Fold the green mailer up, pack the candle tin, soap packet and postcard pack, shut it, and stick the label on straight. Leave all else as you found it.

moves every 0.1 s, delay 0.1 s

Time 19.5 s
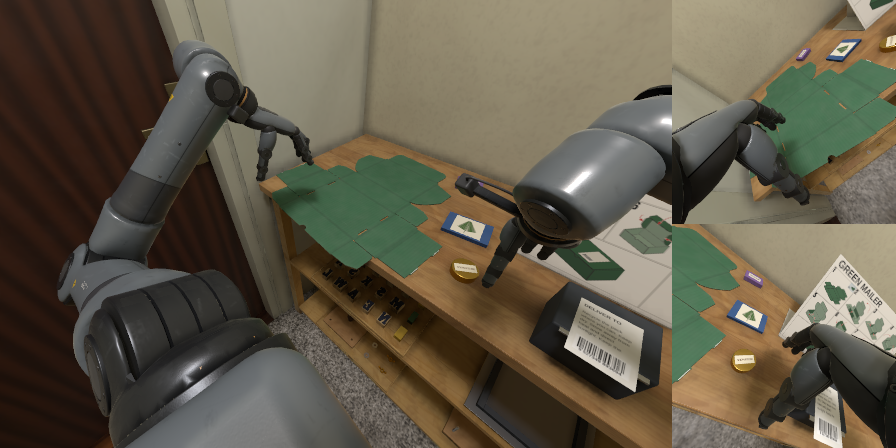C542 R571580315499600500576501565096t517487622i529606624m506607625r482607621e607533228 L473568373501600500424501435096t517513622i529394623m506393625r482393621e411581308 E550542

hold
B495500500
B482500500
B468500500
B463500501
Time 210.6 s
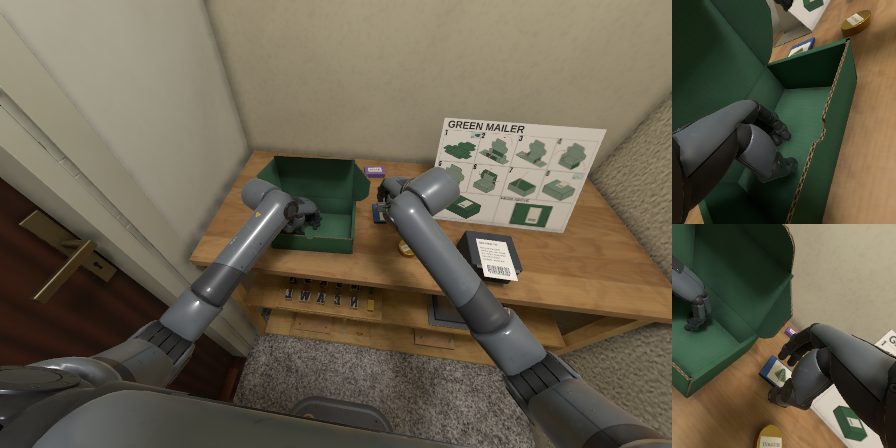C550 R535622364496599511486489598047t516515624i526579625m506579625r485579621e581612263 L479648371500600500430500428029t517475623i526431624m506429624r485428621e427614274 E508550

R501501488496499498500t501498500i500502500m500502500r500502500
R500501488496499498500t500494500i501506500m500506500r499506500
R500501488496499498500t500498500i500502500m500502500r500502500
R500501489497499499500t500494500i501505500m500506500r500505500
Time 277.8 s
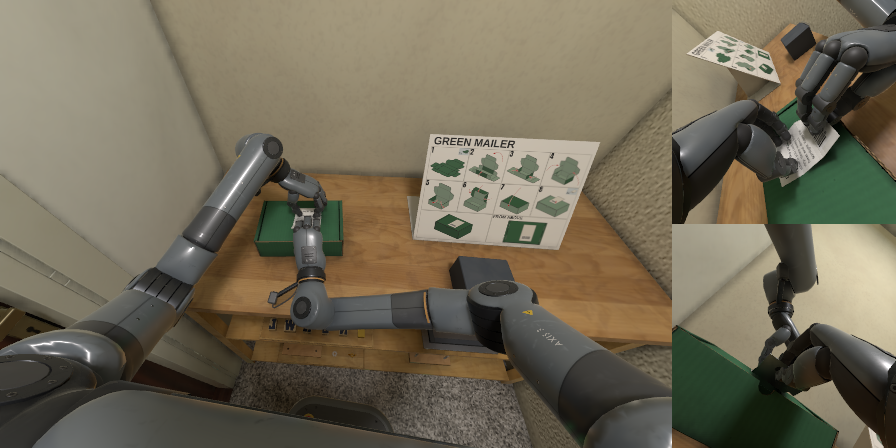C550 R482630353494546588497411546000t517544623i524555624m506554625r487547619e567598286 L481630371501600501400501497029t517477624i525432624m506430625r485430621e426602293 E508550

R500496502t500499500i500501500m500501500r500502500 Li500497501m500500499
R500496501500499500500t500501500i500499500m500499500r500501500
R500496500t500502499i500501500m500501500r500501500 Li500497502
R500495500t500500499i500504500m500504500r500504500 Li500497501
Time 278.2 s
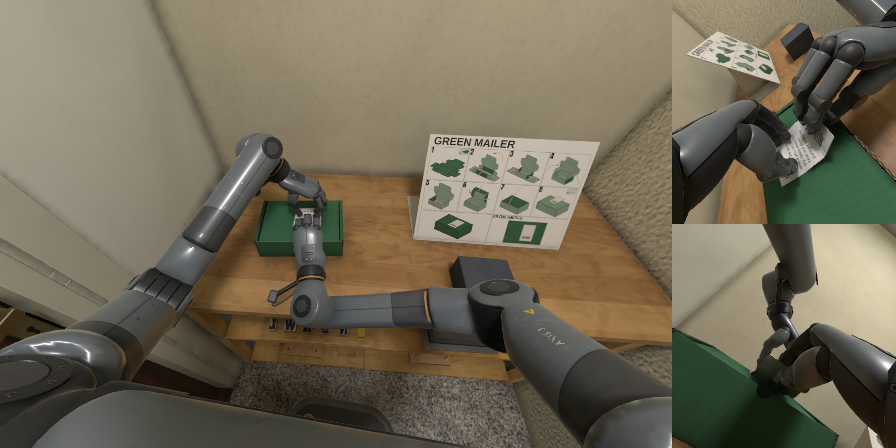C550 R482628354494546588497411546000t517539625i524556624m506555625r487548619e568597286 L481630371501600501400501497029t517476623i526431624m506430624r485430621e426602293 E508550

R499493501t499492498i501510500m500510500r499512501 Lt500501500i500496501
R500490501t499491497r499512502 L498516497i500496501
R500485501t499493497i500504501m500505500r499510502 Li500496502
R500481500t499499497r500506501 Li500495502
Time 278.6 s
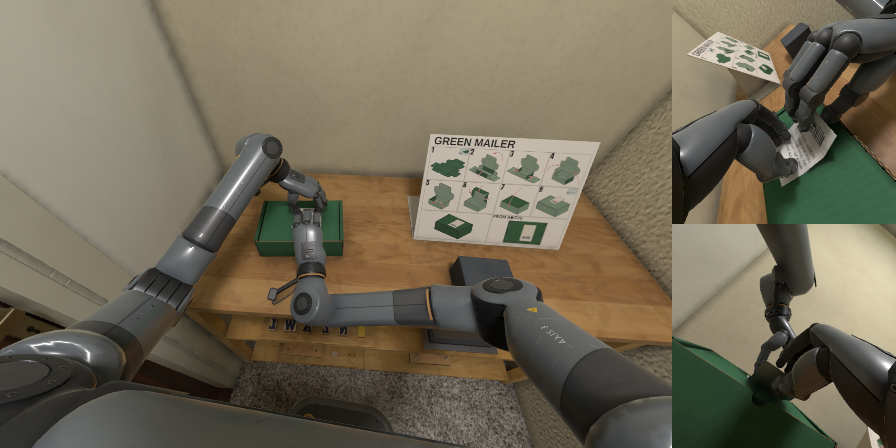C550 R482626354494546588496411546020t517527624i525564624m506563625r486558620e569596287 L481630371502600501400502497029t517476623i526431624m506430624r485430621e426602293 E508550

R501478495t500504498i500499500e507492505
R503479489t500507498
R503483483t500510498 Lm500500501
R504488481t501514498 Lt497504501
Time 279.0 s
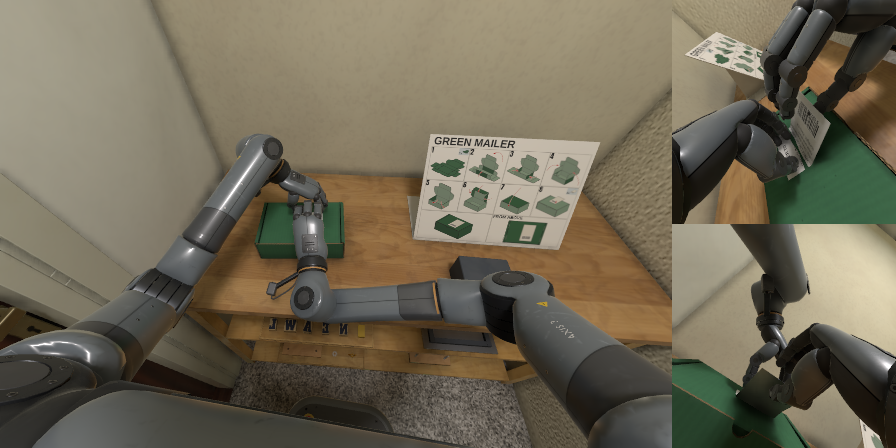C550 R483618353494546588496411546030t516518623i525564625m506564625r486564621e572594288 L481630370501600500400501498028t519474623i526429625m506430624r485430621e426602293 E508550

R502491485t500518497
Rt501519497 Lt497504502
R499499499t501514498 Lt499501501i500498501
hold
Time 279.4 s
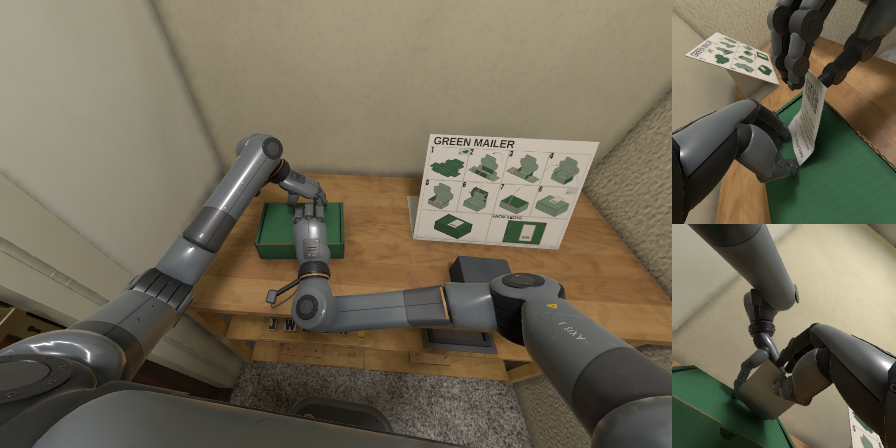C550 R484615348494546589497411546016t516532621i525564625m506564625r486564621e575594288 L481630370501600500400501498031t516477624i526428626m506430625r485430621e426602293 E508550

Rt500502501 Lt500501500i500501500
Rt500499501
R499502503t500497501
R499503505t500495501 Li500501499m500499500
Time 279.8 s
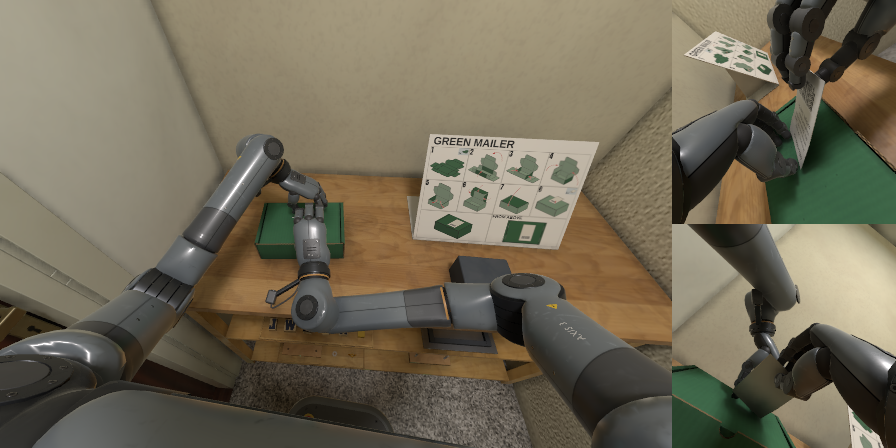C550 R484615348494546588496411546010t517538622i525564625m506564625r486564621e575594288 L481630370501600501400501498031t516477624i526428626m506430625r485430621e426602293 E508550

R499504505t500495502 Li500502499
R499503504t500495502
Rt500496501
Rt500497500 Li500502499
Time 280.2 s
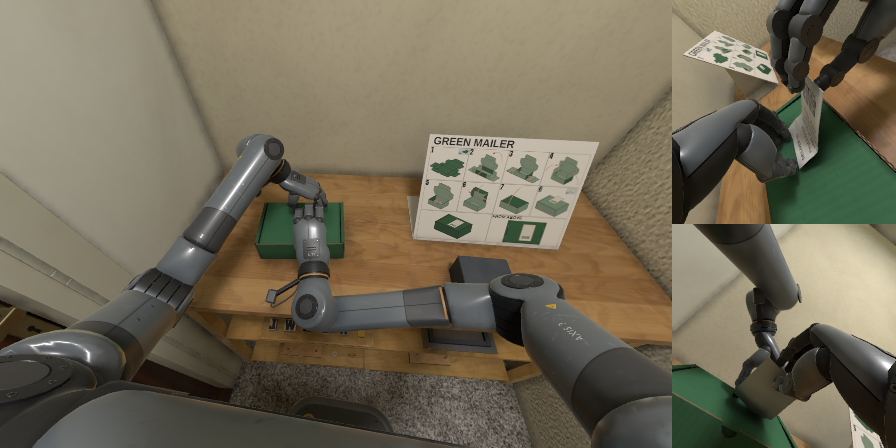C550 R484615348494546588496411546016t517532624i525564625m506564625r486564621e574594288 L481630370500600501400500498031t516477624i526428625m506430624r485430621e426602293 E508550

Rt500497500
Lt501501500i500502500
Lt501499500i500499500
R500501503 Lt501495499i500501500m500501500
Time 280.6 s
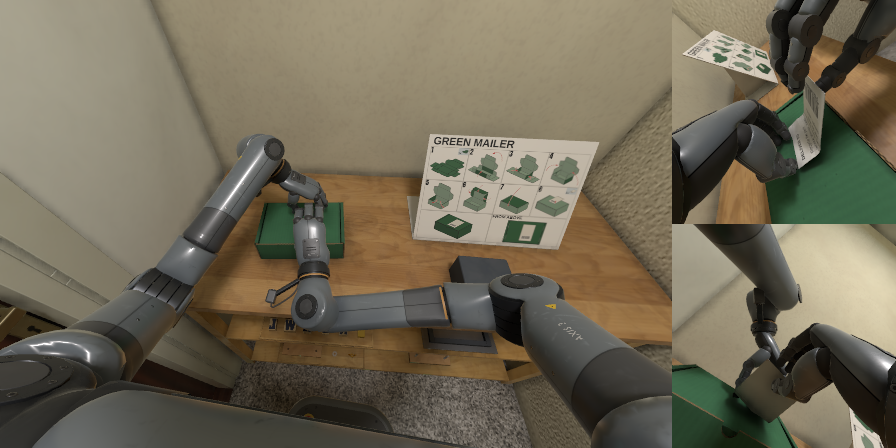C550 R484615348494546588496411546019t517528624i525564625m506564625r486564621e574594288 L481630370500600501400500498030t516477623i526430624m506430624r485430621e426602293 E508550

Lt501491499i500502500m500502500
Lt501488498i500505500m500503500
Rt500501500 Lt501487498i500505499
L499510501t501489498m500502500
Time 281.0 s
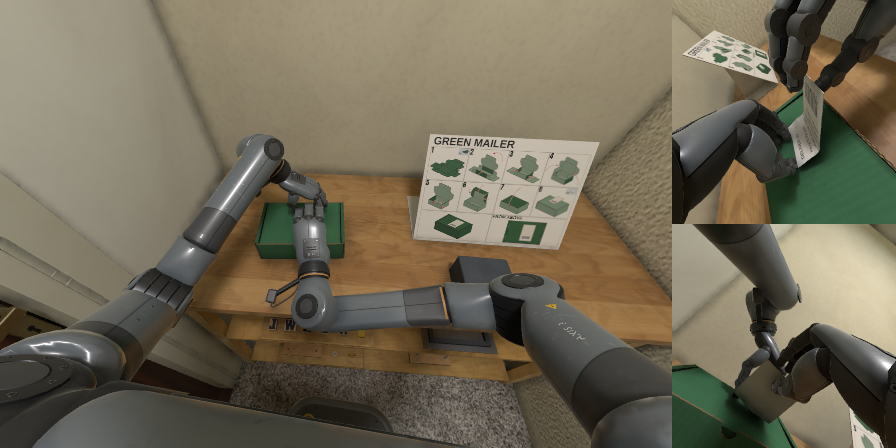C550 R484615348494546588496411546020t517528624i525564625m506564625r486564621e575594288 L481630370500600501400500498028t516475623i526430624m506431624r485430621e426602293 E508550

Ri500499500m500498500r500499500 L498504502t501496499i500504499
Rt500503500r501494500 L496494505t501501500i500500501m500500501
Rt500507498i500497499m500498499 L492482508t500505501i500498501
Rt500507498i500497499 L485476513t499509502i500496501m500498501
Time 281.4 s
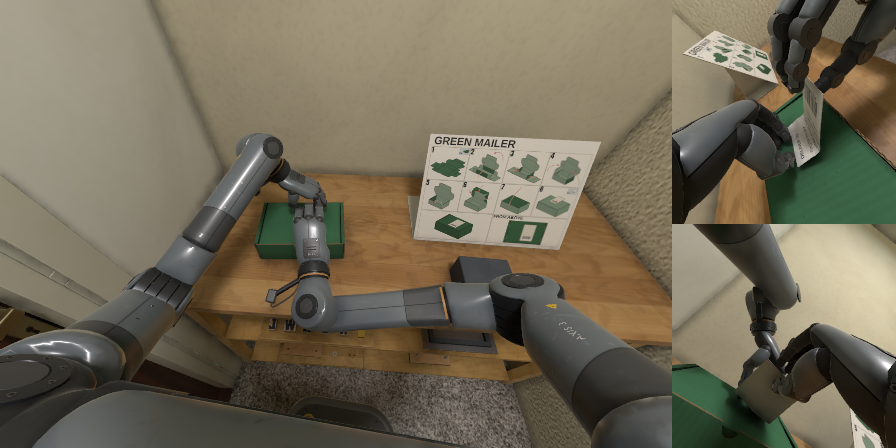C550 R484615348494547588496412547017t517530624i525563625m506563625r486562621e574594287 L480630370500600500400500498017t517467622i525434624m506432624r485430621e426601293 E508550

Rt500506498i500496499m500498499r500497500 L476477517
L480485515t500505501
L491494507
hold
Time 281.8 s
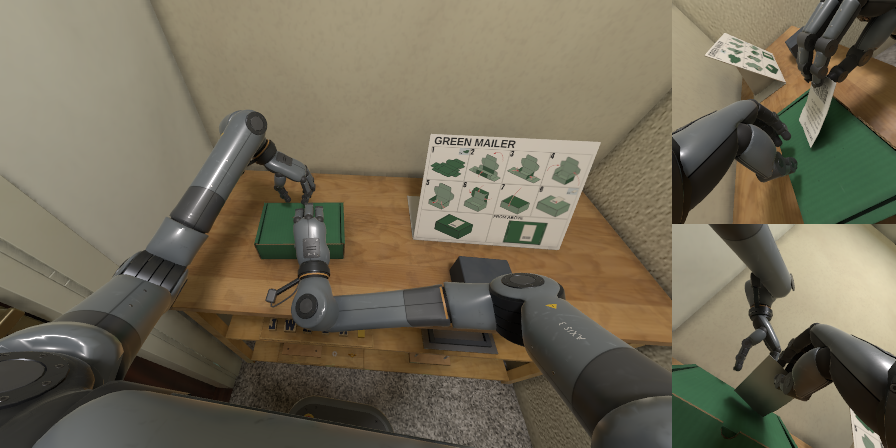C550 R484615348494547588496412546007t517537622i525559624m506561624r487557621e575594287 L472621376500600500400500498028t517476623i526431625m506430625r485430621e424595298 E508550

hold
hold
L500500500
R500500500
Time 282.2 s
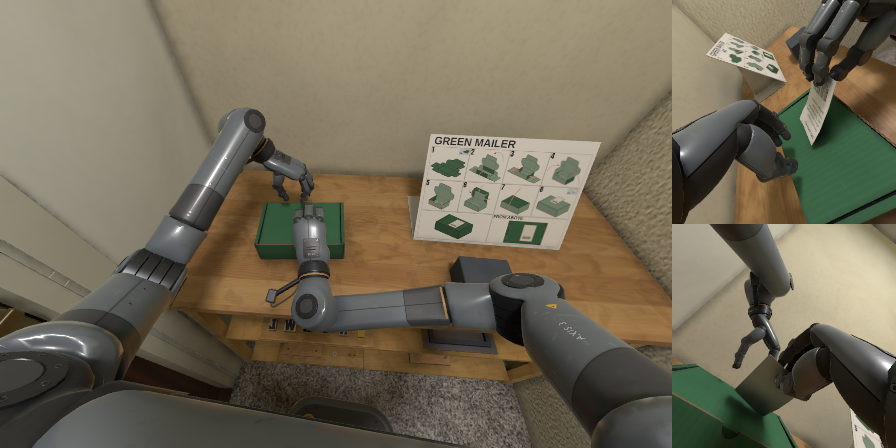C550 R484615348494547588496412546006t517538622i525559623m506561624r487557621e575594287 L472621376500600500400500498029t517476624i526431625m506430625r485430621e424595298 E508550

L500500500
hold
hold
hold
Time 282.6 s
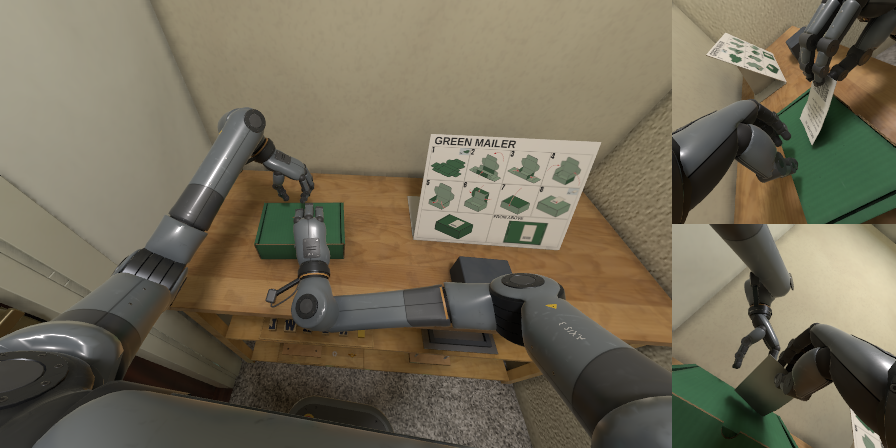C550 R484615348494547588496412547006t517538622i525559623m506561624r487557621e575594287 L472621376500600500400500498029t517476624i526431625m506430625r485430621e424595298 E508550

hold
hold
hold
hold
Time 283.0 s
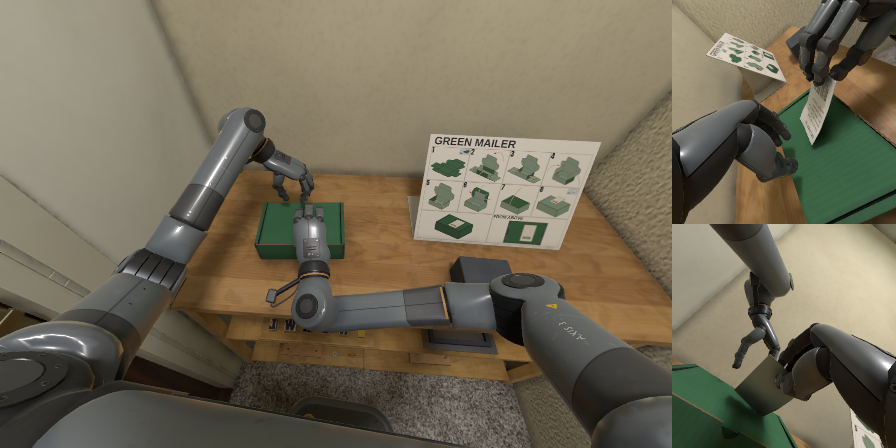C550 R484615348494547588496412546006t517538622i525559623m506561624r487557621e575594287 L472621376500600500400500498029t517476624i526431625m506430625r485430621e424595298 E508550

hold
hold
hold
hold
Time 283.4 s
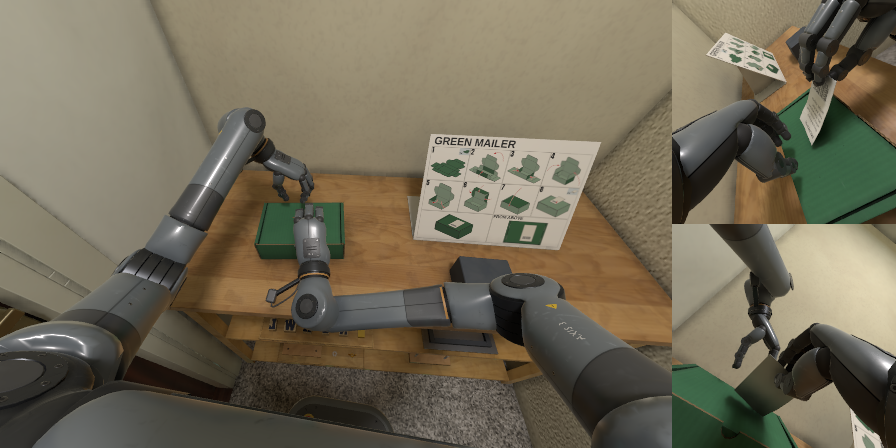C550 R484615348494547588496412546006t517538622i525559623m506561624r487557621e575594287 L472621376500600500400500498029t517476624i526431625m506430625r485430621e424595298 E508550

hold
hold
hold
hold
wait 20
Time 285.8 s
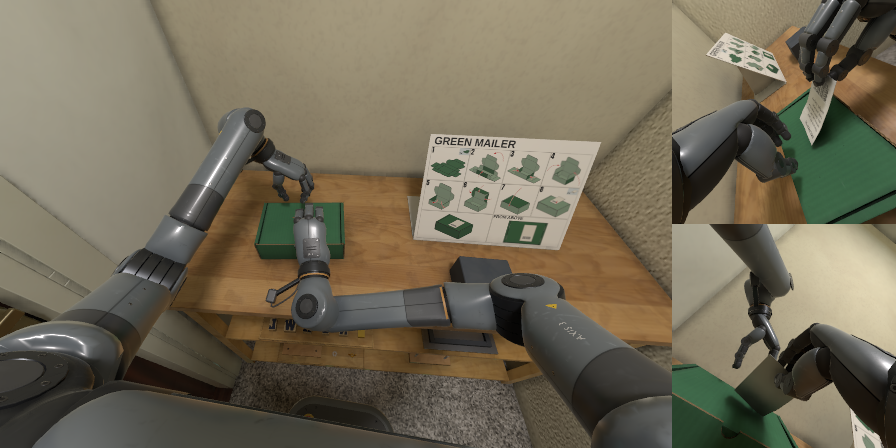C550 R484615348494547588496412546006t517538622i525559623m506561624r487557621e575594287 L472621376500600500400500498029t517476624i526431625m506430625r485430621e424595298 E508550

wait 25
R499498503
R499496507
R498496512500501500500
R497498515
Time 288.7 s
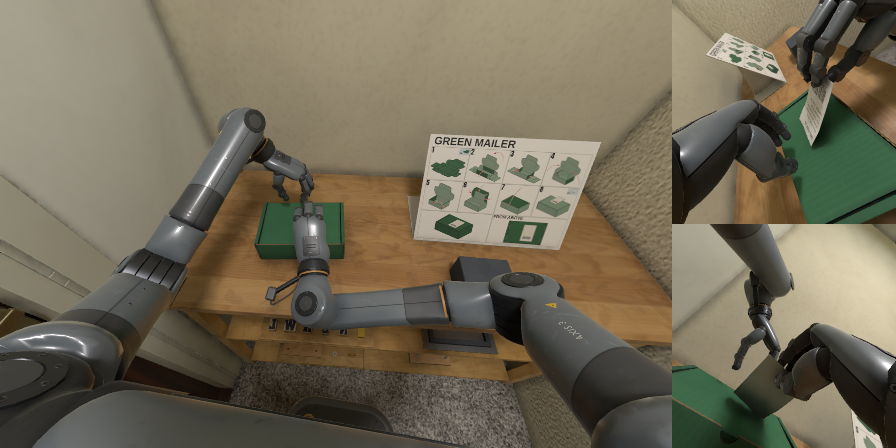C550 R484615349494547588496412546006t517538622i525559623m506561624r487557621e574594287 L472621376500600500400500498029t517476624i526431625m506430625r485430621e424595298 E508550

R497504513
R498512509
R499519501
R500523494e495507496
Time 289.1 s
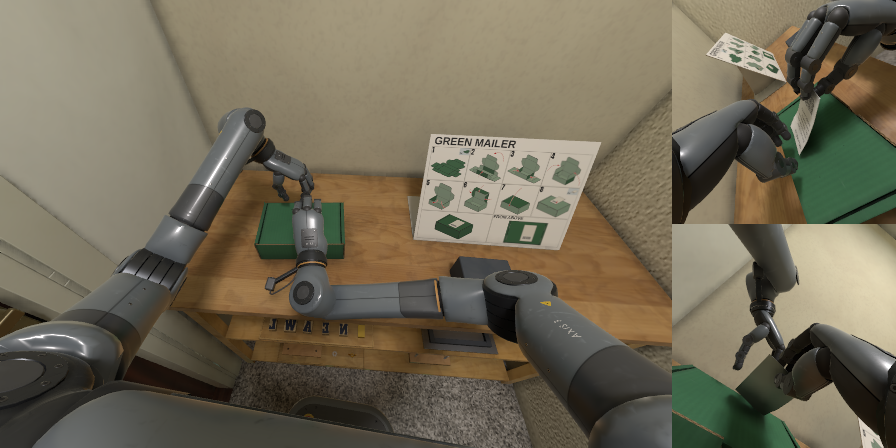C550 R483617355495547588497411546006t517538621i525559623m506561624r487557621e572594288 L472621376500600500400500498029t517476624i526431625m506430625r485430621e424595298 E508550

R501523490e496507495
R500521490e496507494
R500516493t500501500m500499500e497506495
R500511495499500500500t501502500i500499500
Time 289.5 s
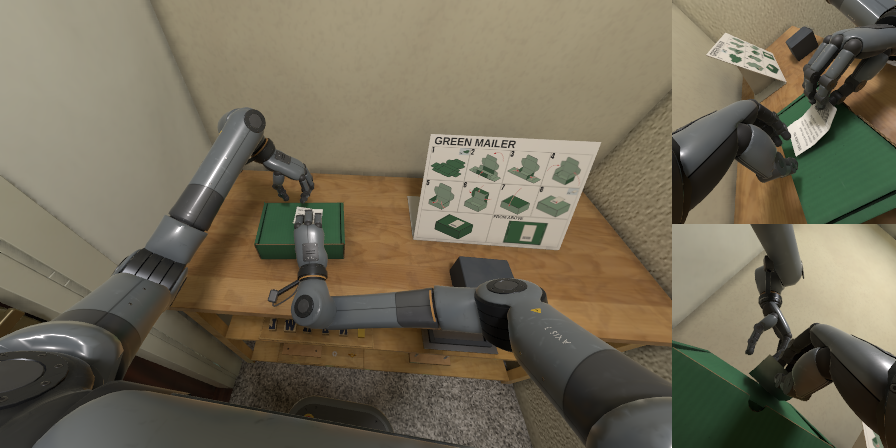C550 R483626352495546588497411546006t517538621i525559623m506561624r487557621e570597285 L472621376500600500400500498029t517476624i526431625m506430625r485430621e424595298 E508550

Rt501503500i500498500m500499500
Rt501504499i500497499m500498499r500499500
R500500500t500505498i500497499
Rt500505498i500497499m500498499r500498500
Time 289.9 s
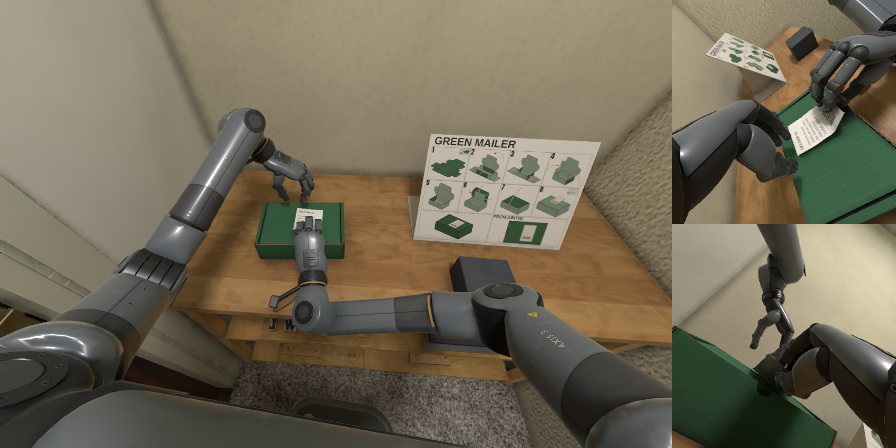C550 R483629350495547588497412547001t518541621i524557623m506559624r487557621e569598285 L472621376500600500400500498029t517476624i526431625m506430625r485430621e424595298 E508550

Rt500505499i500497499m500498500
hold
R500499499i500496499
R501498498t501505498i500495499m500498500r500499500
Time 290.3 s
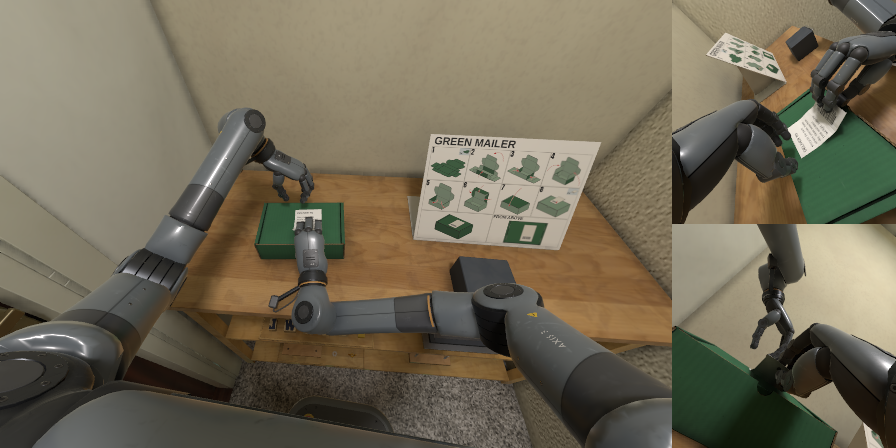C550 R483629350495547588497412547000t518543621i524557623m506557623r487555621e569598285 L472621376500600500400500498029t517476624i526431625m506430625r485430621e424595298 E508550

R501498498t501506498i500494499
Rm500498499
Rt501508497i499494498m500497499r500499500
hold
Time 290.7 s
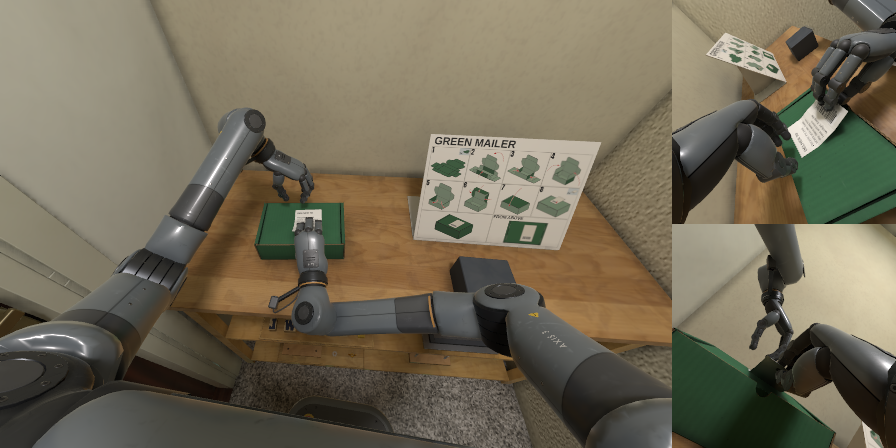C550 R483629350495547588497412547000t518542621i524556624m506556623r487554621e570598284 L472621376500600500400500498029t517476624i526431625m506430625r485430621e424595298 E508550

Rt501509496i499493497r500499500
R500500500500501500500t502515494i499490496m500496499 L506503498
Rt502516493m500496498 L513507495
R499499499500501500500t502517493i499489496m500495498 L519513492
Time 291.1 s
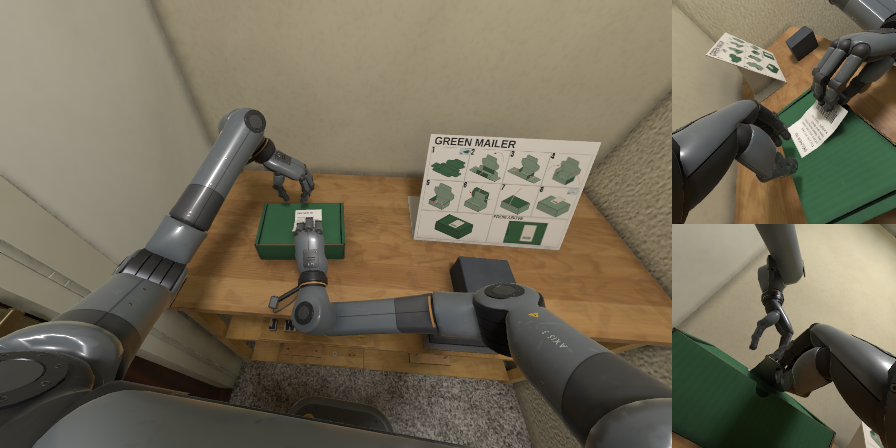C550 R483629350495547588497412547000t518543621i524555624m506556624r487553621e570598284 L473621376500600500400500498029t517476624i526431625m506430625r485430621e424596297 E508550

R499499499500502500500t502517492i499487495m500494497r500499500 L521517491
Rt503518491 L515521493
Rt503519491i499486494m500493497r500499500 L507521497501501500500
Rt503520491i499485494 L502519498
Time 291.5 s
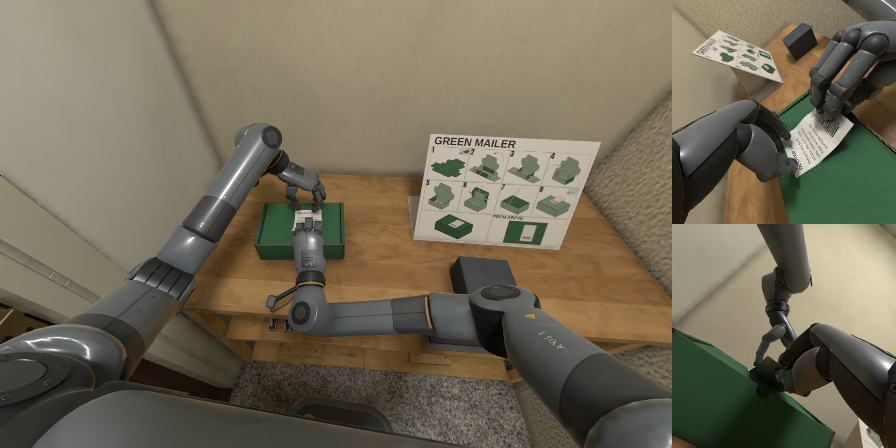C550 R483628350497547588498412547000t517544621i524555624m506556624r487552621e568599284 L480628373500600500400500498029t517476624i526431625m506430625r485430621e427599295 E508550

Rt503521490i499485493 L500515499500500500500m500499500
Rt504522489i499484493m500492496r500499500 L499517499
Rt504524488i499483492m500491496 Li500499500
Lm500498501
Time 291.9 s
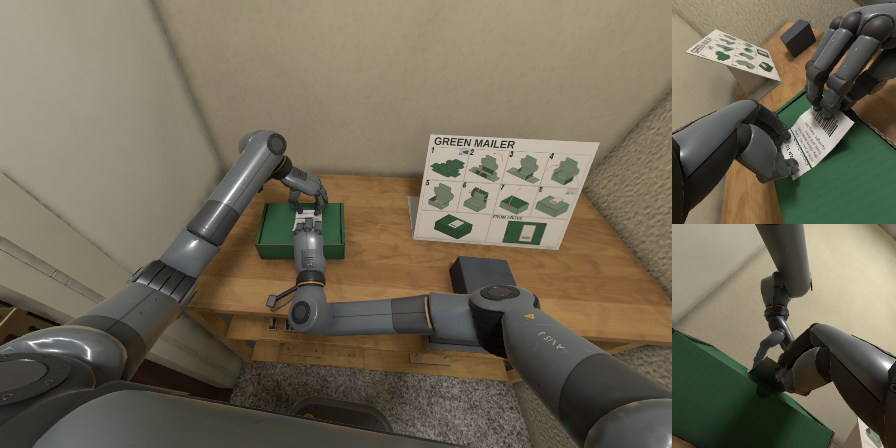C550 R483629351497547588498412547000t517544621i524555624m506556624r487552621e568599285 L481630374500600501400500498030t517478623i526431624m506431624r485430621e427600296 E508550

Rt504525487i499482492m500490496 Lt499498501
Rt504526486i498481491m500490495r500499500 Lt499498500i500498501m500497501
Rt505527486m500489495
Lt499498500
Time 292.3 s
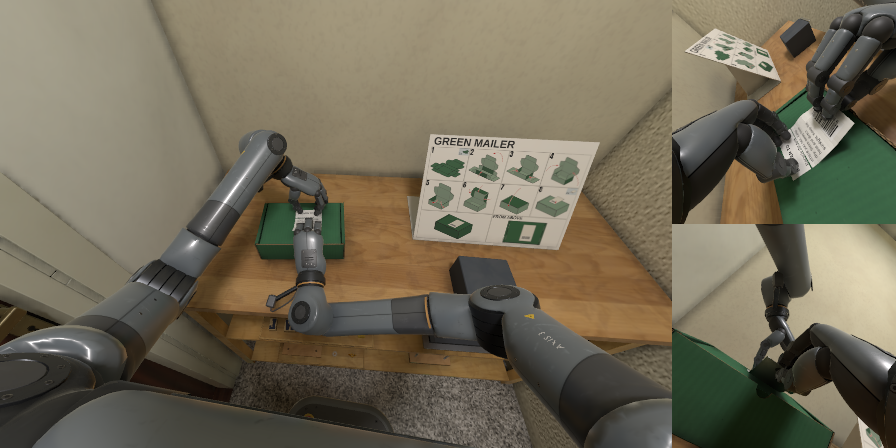C550 R483628351497547588498412547000t517544621i524555624m506555624r487551621e568599285 L481630374499600501400499498030t517477624i526431624m506431624r485430621e427600296 E508550

hold
Rt504525487i499482492m500490495 Lm500497501
Rt502512495i499492497m500495498 L499511500t499497500
R500500502t500499500i500500499m500499500 L499504500i500498501
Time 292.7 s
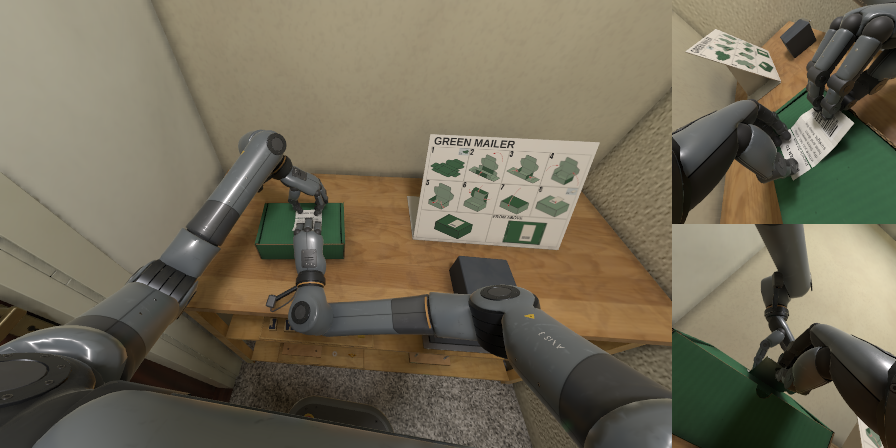C550 R483628350497547588498412547000t517544622i524555624m506555625r487550621e568599285 L481630374500600501400500498030t517477623i526431624m506430624r485430621e427600296 E508550

R500499503i500501500m500501500r500501500 L499495496i500498501
R500499504t500501500i500499500m500500499 L499485491m500497501
R500498502t500501500i500499500m500501500r500501500 L500485486t500501500m500500501
R500498501t500500499i500500499r500502500 L500497482i500501499m500502500
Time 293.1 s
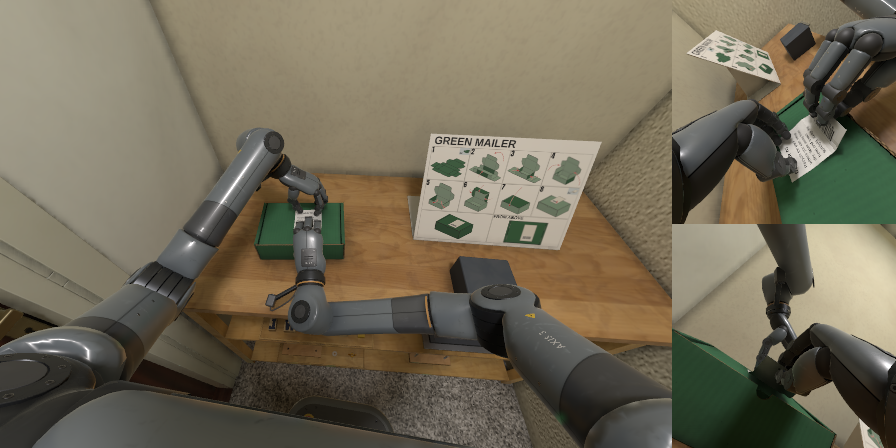C550 R483628350497547588498412547000t517542622i524557625m506557625r487551621e568599284 L481627371500600500400500498030t516475623i526429625m506428625r485430621e426600293 E508550

R500499502t500492500i501507499m500507499r499508500 L500511485t501502500
R500500503t500487501i501510500m500508499r499513500 L500519494
R500500502t499485502i501507501m500506500 L500520499
Rt499489501i500502501 L500516500
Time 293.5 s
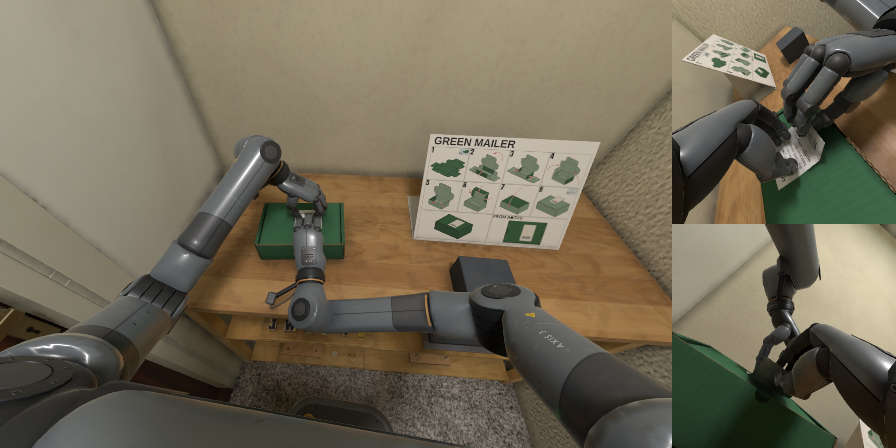C550 R483628351497547588498412547011t517535623i525563624m506562624r486559621e568598285 L481630366500600500400500498030t517477624i526430624m506430625r485430621e424603290 E508550

Rt499492500i500499500 L499517499
Rm500499500
Rt500499500 Lt500497500i500500501m500501500
Rt500501500 Lt501493499i500502500m500502500
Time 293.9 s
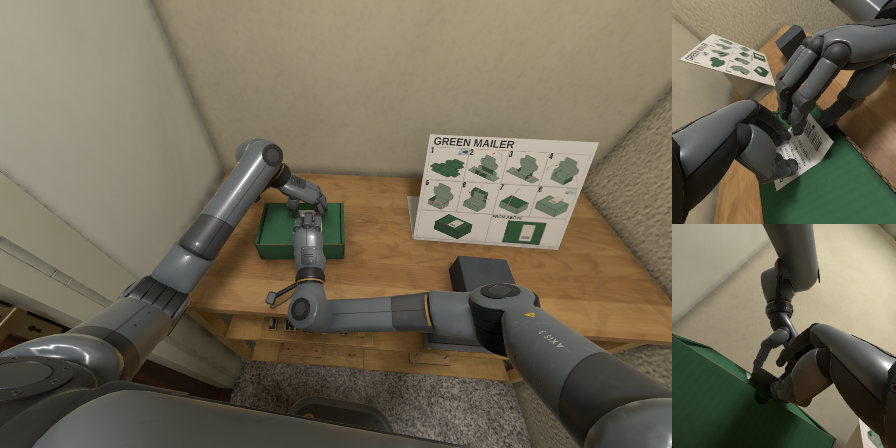C550 R483627352497547588498412547025t517523623i525564625m506565625r486564621e568599286 L481631367500600502400500498030t517477623i526431624m506430624r485430621e424604290 E508550

Rt500503501 Lt501489498i500504499m500503499
Rt500504500 Lt501490498
Rt499504500 Lt501491499m500501500
Rt500504500 L500516500t501493499i500502500
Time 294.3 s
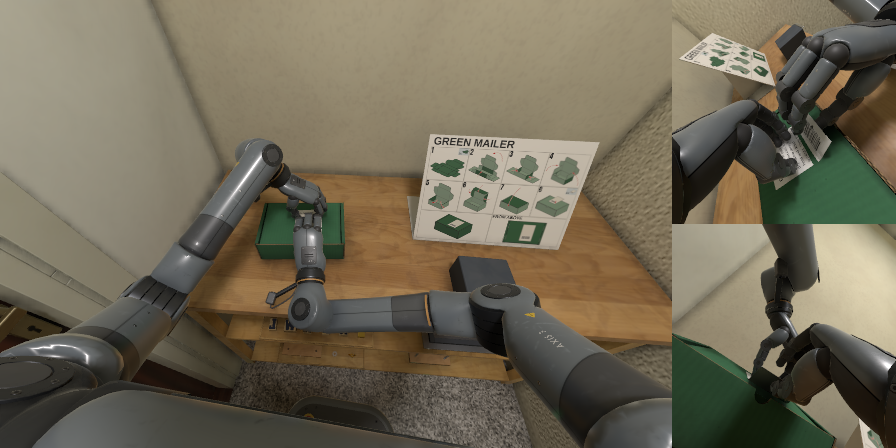C550 R483627352497547588498412547022t517525624i525564624m506564625r486564621e568599286 L481631367500600501400500498027t516476623i525432624m506433623r485430621e424604290 E508550

Rt500504500 Lt501494499m500499500
Rt500504500 Lt501495500m500499501
R500501503 Lt501496500i500501501
R500502504
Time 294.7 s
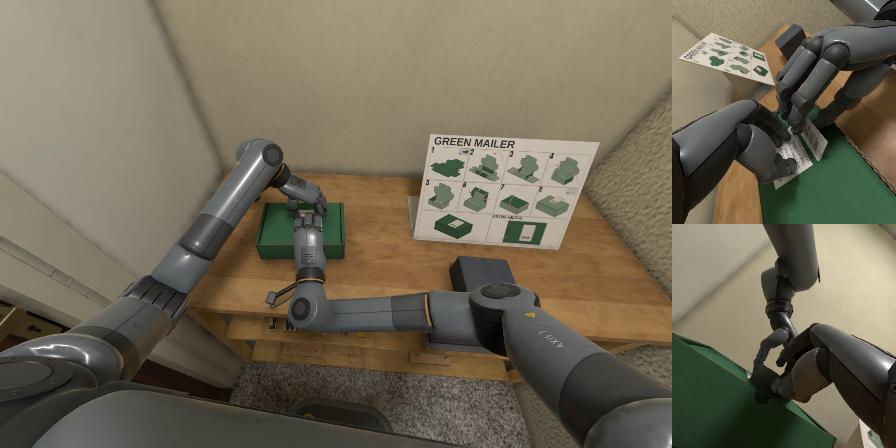C550 R483627352497547588498412547019t517528624i525564624m506564625r486564621e568599286 L481631367500600501400500498026t516476623i525432624m506433623r485430621e424603290 E508550

R500502505 Lm500498500
R500502504 Lt501497500i500499500
hold
Lt501498500i500498500
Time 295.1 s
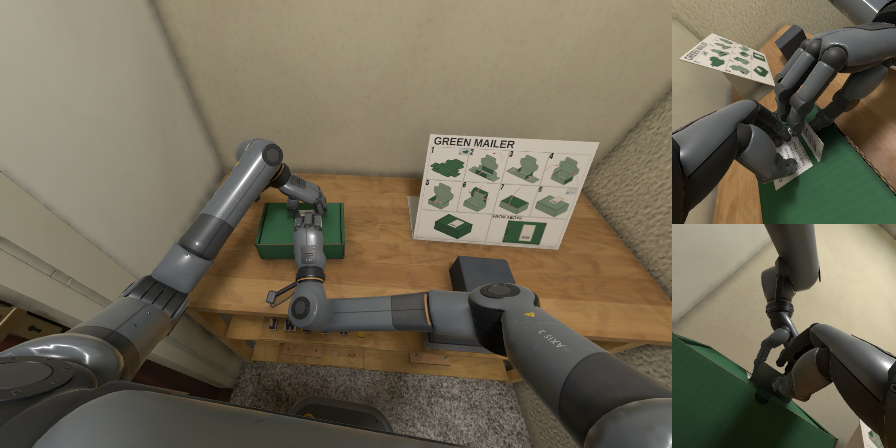C550 R483627353497547588498412547017t517531624i525564624m506564625r486564621e568599286 L481631367500600501400500498027t516476623i525433624m506432624r485430621e424604291 E508550

Rt500500499 Lt501497500i500499500m500499501
R500499503 Lt501495500i500500501m500500501
R500495503t500499499 Lt501494500
R500490502
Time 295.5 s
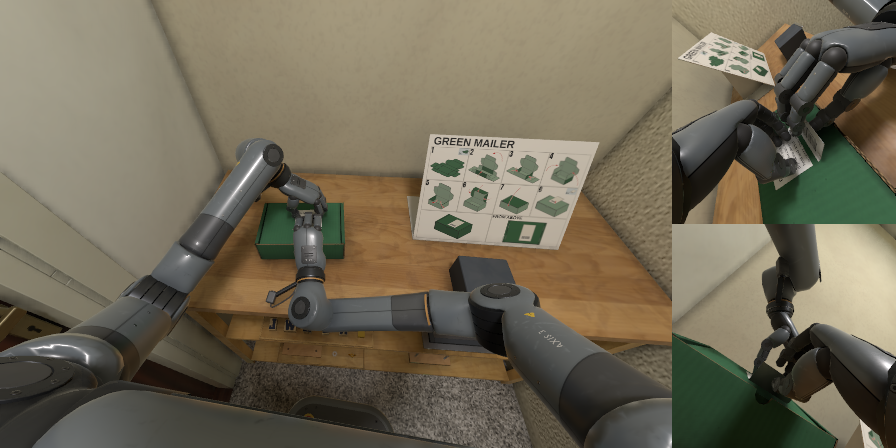C550 R483627353497547588498412547018t517530623i525564624m506564625r486564621e568599286 L481631367499600501400499498027t516476623i525433624m506432624r485430621e424603291 E508550

R500485501 Lt501495499i500499500
R501481498t499507499e506493505 Lt501497500m500499500
R502478495t499513498e507492505 Li500498500
R503478490t499519497 Lt500498500
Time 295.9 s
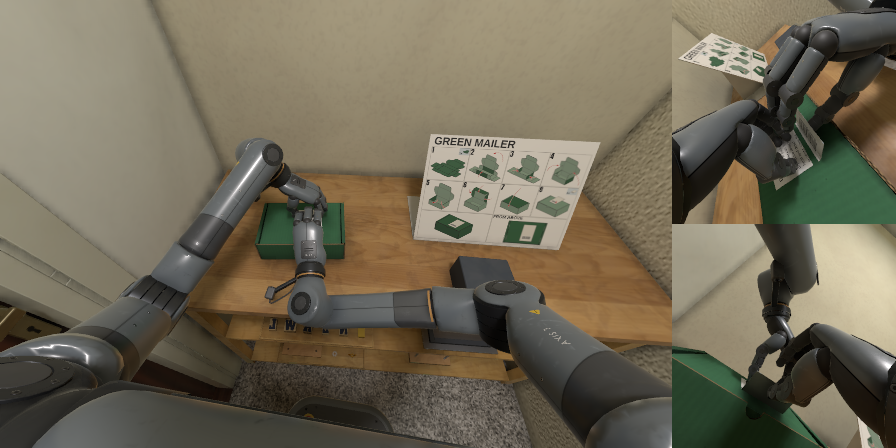C550 R483623353497547588498412547031t517516625i525564624m506564625r486564621e570597286 L481630366500600501400500499027t517476623i525433624m506432624r485430621e424603290 E508550

R503480487t500525496
R501487489t501519497 Lt497498500i500501500
R501499499t501501500 Lt497497500m500500501
Rt500495501 Li500502500
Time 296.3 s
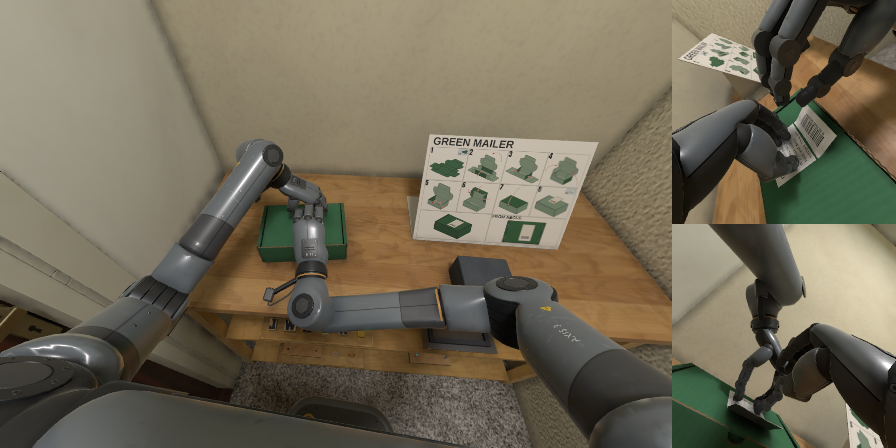C550 R484616349497547588498412547012t517535622i525564624m506564625r486564621e573596288 L481631367500600501400500498025t520474623i525432624m506432623r485430621e424604291 E508550

Rt500494501
Li500501500
Lt497499500
Lt497500500i500500501m500499500
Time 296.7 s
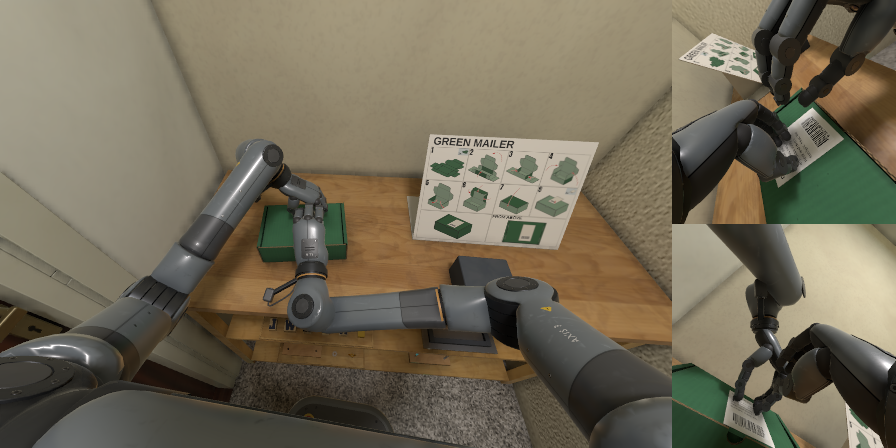C550 R484616349497547588498412547018t517530623i525564624m506564625r486564621e573596287 L481631366500600501400500498025t520474623i525432624m506432624r485430621e424604291 E508550

R499503504
Lt497501501
R499502503500500500500 Li500499501m500499501
Li500498500
hold
R502502503t500499500i500501500m500501500r500501500 L498514502t497502500
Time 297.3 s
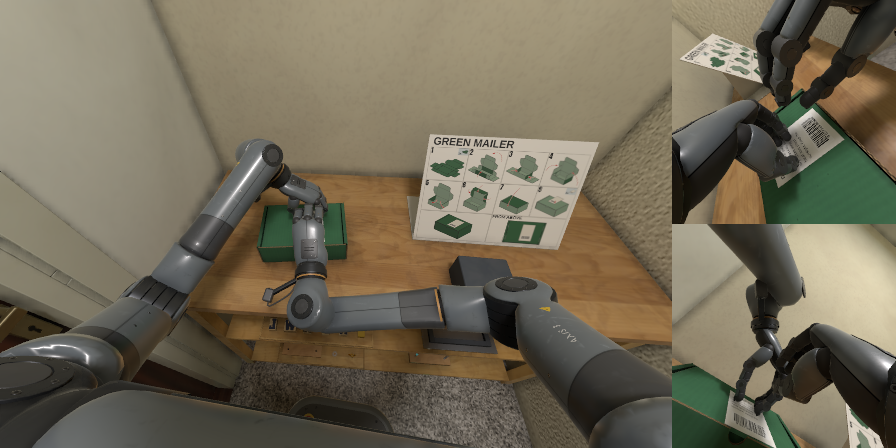C550 R484616349497547588498412547018t517530623i525564624m506564625r486564621e572596287 L481631366500600501400500498025t520474623i525432624m506431624r485430621e424604291 E508550

R508501502 L498508502
R516499499t500497500i500503500m500503500r500502500 L498500500
R526496496r500502500e526493497 L499489496
R535494494t500496500i500504500m500504500r500504500e533489495 L501482489500499500500t499502500m500499500
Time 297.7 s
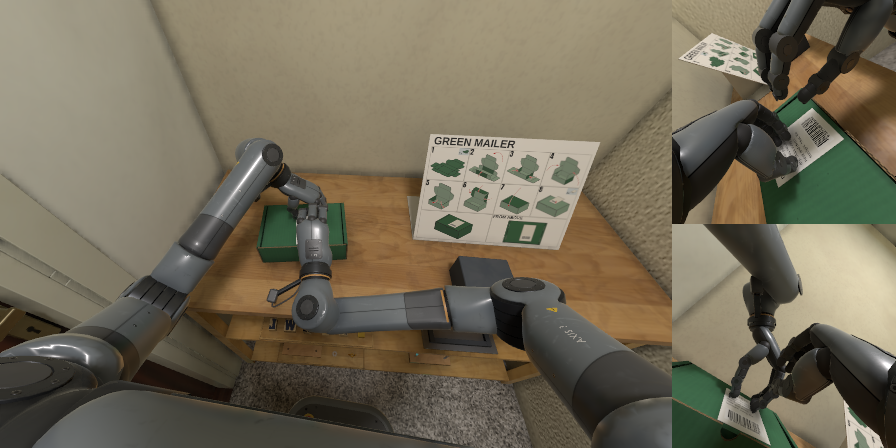C550 R488616347497547588498412547021t517528623i525565624m506565625r486566621e576595286 L481630365500600500400500498027t518475623i526431624m506431624r485430621e424603289 E508550

R541491494e538485492 L505486478500498500500
R544490496t500496500i500504500m500504500r500504500e540483489 L506496472500497500500
R542490501e537481489 L505505476
R536491504t500497500i500502500m500503500r500502500e531482489 L503512484500499500500
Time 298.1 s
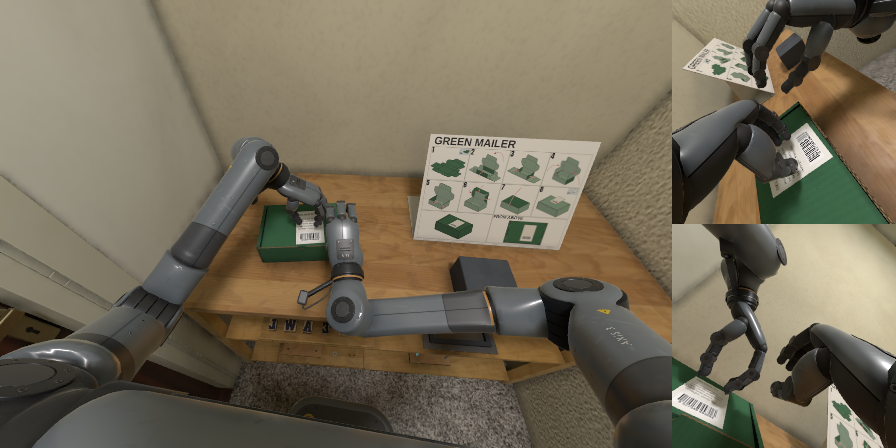C550 R504612345497547588498412547029t517524623i526570624m506569625r485570621e592589283 L483625357500600500400500496029t517476623i526431624m506430624r485430621e421606285 E508550

R525493505e521487491 L501519493
R515496503r500501500e512491495 L500520497
R507499501 L500516499
L499515500m500500501
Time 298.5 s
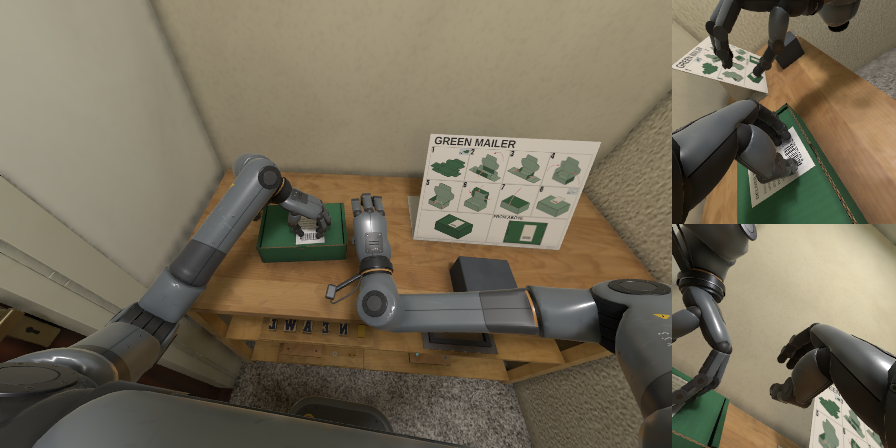C550 R516609347497547588498412547034t517522623i526572624m506572625r485572621e602583279 L483631353500600501400500495030t517477623i526431624m506430624r485430621e421609280 E508550

R500502502500500500500 L499516500t500499501i500499501
L499516500498500500500i500498501
Lm500499501
Lt501498501
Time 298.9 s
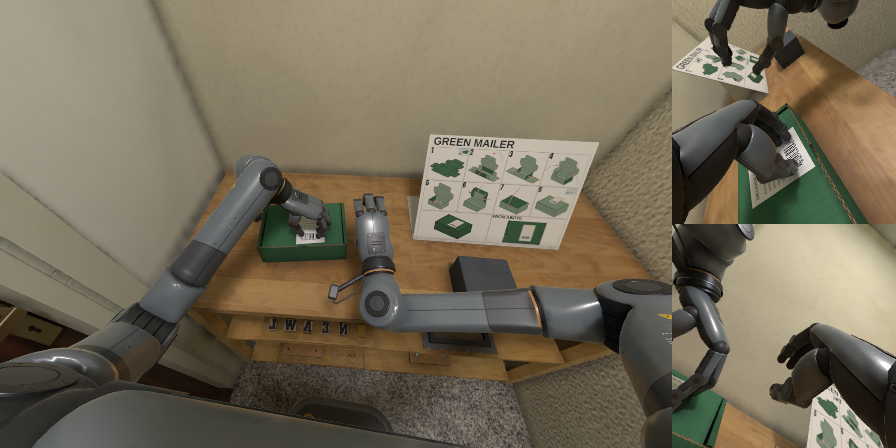C550 R517609347497547588498412547034t517521623i526572624m506572625r485572621e603582280 L484631354500600502400500494029t516477623i525432624m506431624r485430621e421609281 E508550

Li500497501
L498514500m500498501
L498507500i500497501
L498498501i500496500
L497484502t501500500i500496500
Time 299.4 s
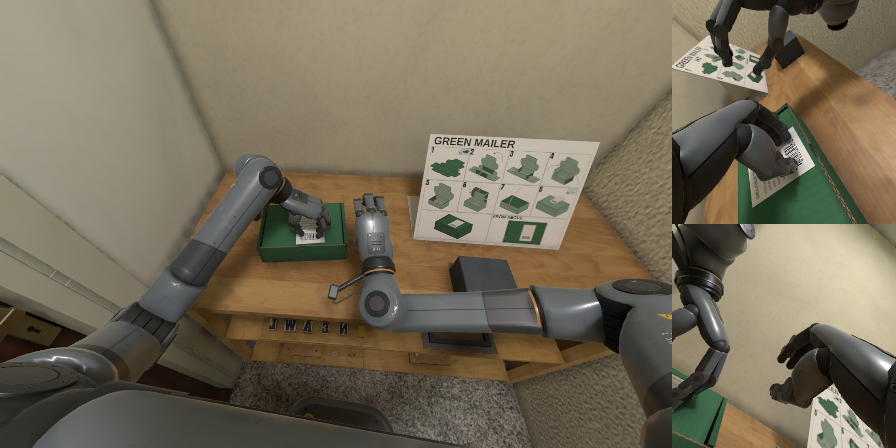C550 R517609347497547588498412547034t517521623i526572624m506572625r485572621e603582279 L483631353499600501400499494029t517476624i526430625m506430625r485430621e421609280 E508550

L491470504t500502500m500498501r500498500
L480466505t500503500i500499500m500499500e495491509
L470468509t500504500i500499500m500498500r500497500
L464470511m500498499
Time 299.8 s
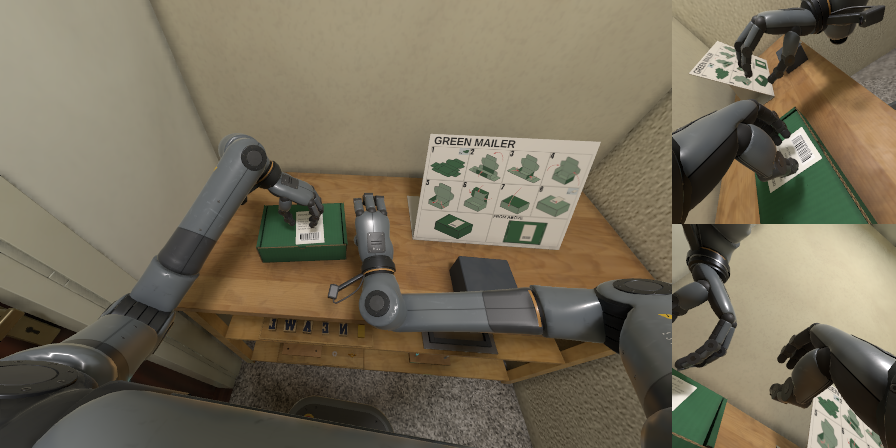C550 R517608347497547588498412547034t517521623i526572624m506572625r485572621e603582279 L477619355500600500400500494033t517478624i526427625m506428625r485428621e419606283 E508550

L465473511t500503500i500499500r500498500
L472480509i500499500m500498500r500498500e483483507
L482486506e483484505
L492494502m500499500e490491502
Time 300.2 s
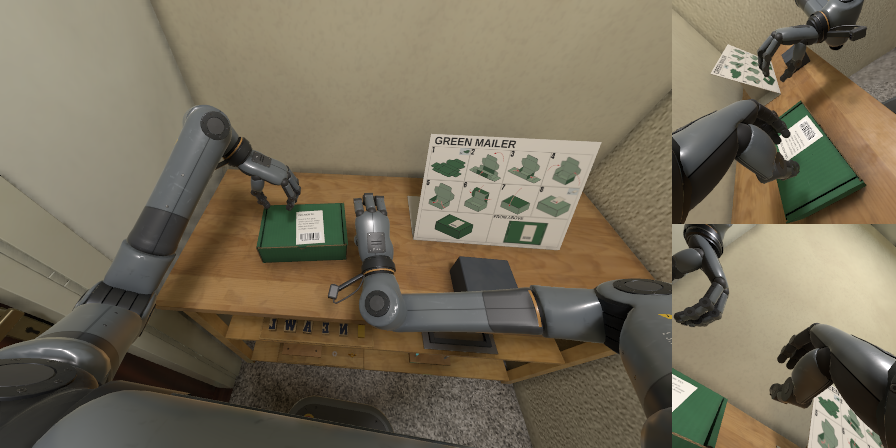C550 R517609347497547588498412547034t517521623i526572624m506572625r485572621e603582278 L464608359500600500400500494038t517481624i526426625m506426625r485425621e413600286 E508550

hold
hold
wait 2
R500500499
R500499498
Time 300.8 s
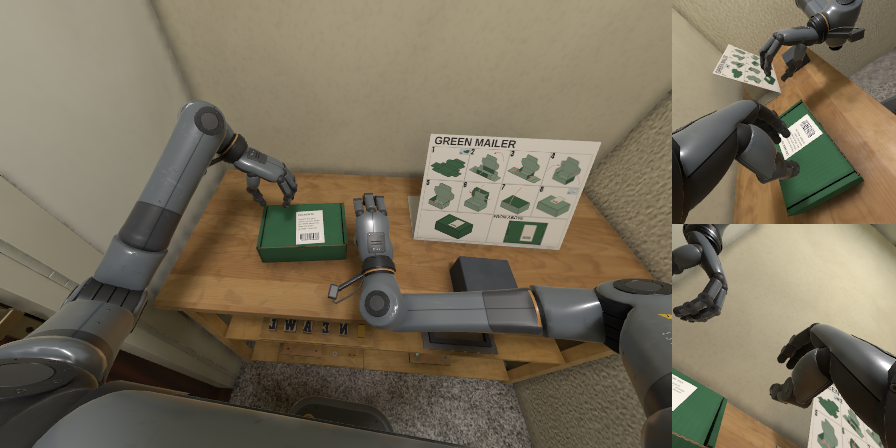C550 R517609347497547588498412547034t517521623i526572624m506572625r485572621e603582278 L463607359500600500400500494039t517481624i526425625m506425625r485425621e411597286 E508550

R500499497
R500499498
hold
hold
